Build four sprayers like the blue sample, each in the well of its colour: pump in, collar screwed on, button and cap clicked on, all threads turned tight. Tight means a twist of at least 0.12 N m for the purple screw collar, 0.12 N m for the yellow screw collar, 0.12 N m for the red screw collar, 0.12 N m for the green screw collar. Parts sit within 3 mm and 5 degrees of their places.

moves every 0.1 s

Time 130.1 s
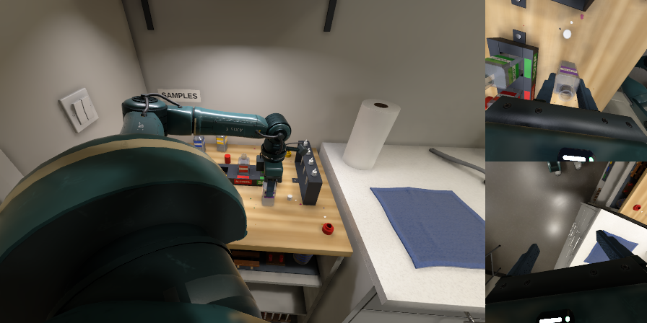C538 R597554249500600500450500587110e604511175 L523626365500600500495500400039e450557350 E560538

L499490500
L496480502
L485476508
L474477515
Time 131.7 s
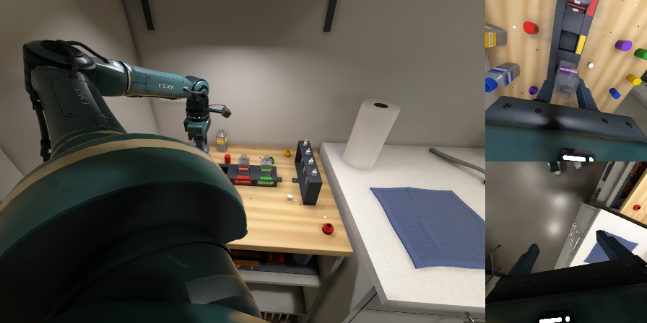C538 R597554249500600500450500587110e604511175 L467612396499600500492500400039e429531336 E560538

L481510510500500500500
L491510505
L497506502
hold
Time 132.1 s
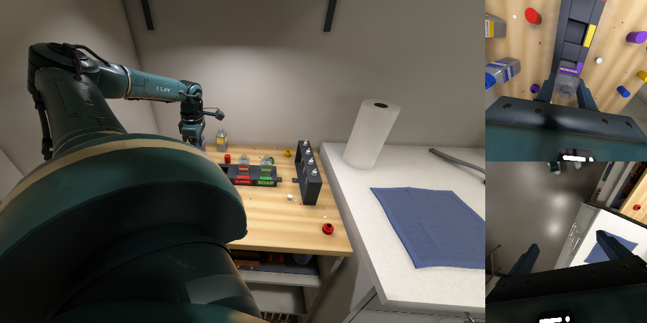C538 R597554249500600500450500587110e604511175 L464615398500600500492500400039e429532337 E560538

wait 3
L501501499
L501503498
L500508499
L500513500
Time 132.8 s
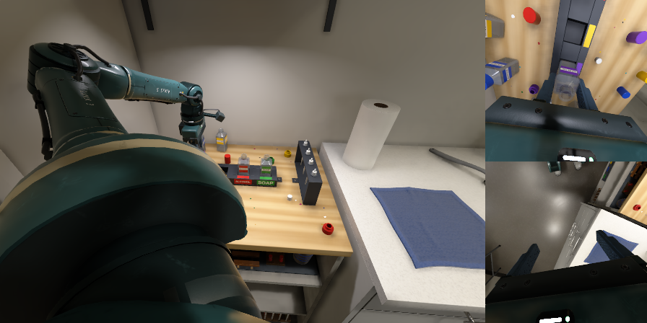C538 R597554249500600500450500587110e604511175 L464617397499600500492500400039e429532337 E560538

L500517500
L500518500
L500515500
L500510500
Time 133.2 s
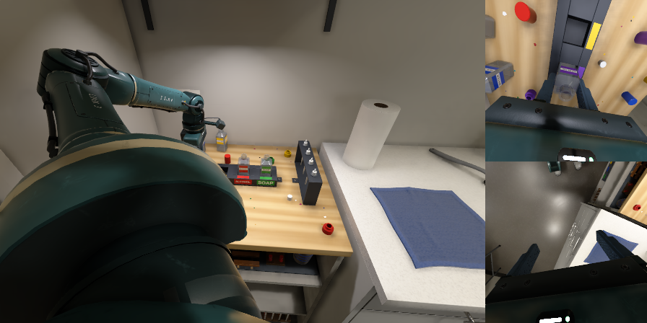C538 R597554249500600500450500587110e604511175 L464624397500600500492500400039e431534339 E560538

hold
L500501500
hold
hold
L500501500500500500512
